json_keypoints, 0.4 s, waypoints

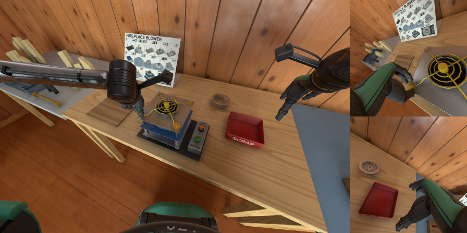R 441 -323 221, 0 0 -100, 82 -57 0, 96, tips 15 -12 123, 21 106 124, 4 106 125, -13 107 122, -28 104 102. L 434 161 169, 2 -1 -100, -86 -51 -1, 18, tips 15 -30 124, 24 -62 125, 6 -63 124, -10 -42 56, -22 -41 51. Base. Head 4 41. Camera 140 5 488, 66 5 -75, 7 -100 -1
{"right": {"points": [441.1, -323.2, 341.0, 393.2, -290.0, 221.1, 488.4, -356.3, 220.9], "thumb": [15.0, -12.0, 123.1], "index": [21.1, 105.6, 124.2], "middle": [4.0, 106.2, 125.3], "ring": [-12.5, 106.7, 121.6], "little": [-28.1, 104.4, 102.2]}, "left": {"points": [431.6, 161.9, 289.0, 417.3, 151.2, 168.8, 449.8, 170.4, 169.2], "thumb": [15.0, -29.7, 124.1], "index": [24.4, -62.4, 125.4], "middle": [5.7, -62.6, 124.4], "ring": [-10.4, -42.2, 55.9], "little": [-21.9, -41.4, 51.2]}, "base": [0.0, 0.0, 0.000], "head": [0.070, 0.717]}

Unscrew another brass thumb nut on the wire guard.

{"right": {"points": [441.5, -322.6, 340.6, 393.4, -289.3, 220.8, 488.6, -355.6, 220.4]}, "left": {"points": [433.6, 161.8, 287.6, 432.9, 150.0, 167.7, 436.2, 172.4, 167.6], "thumb": [16.8, -45.9, 119.5], "index": [22.3, -54.0, 122.6], "middle": [6.3, -57.2, 122.1], "ring": [-10.4, -43.2, 55.9], "little": [-21.3, -41.0, 51.5]}, "base": [0.4, 0.1, 0.000]}
